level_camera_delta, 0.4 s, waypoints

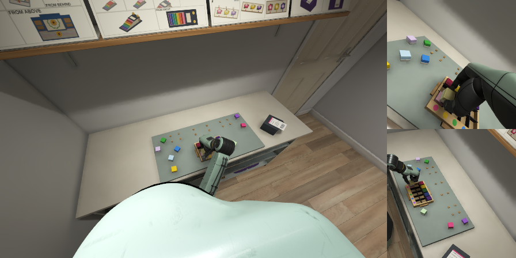R 70 729 392, 0 100 0, -42 0 91, 14, tips 20 33 148, 21 79 150, 8 53 77, -13 50 69. Base. Camera 826, 0 79 61, 100 0 0

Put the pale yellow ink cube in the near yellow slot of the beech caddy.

R528513513500510499486t501510498i501489497m500500500r500502499 B500500500
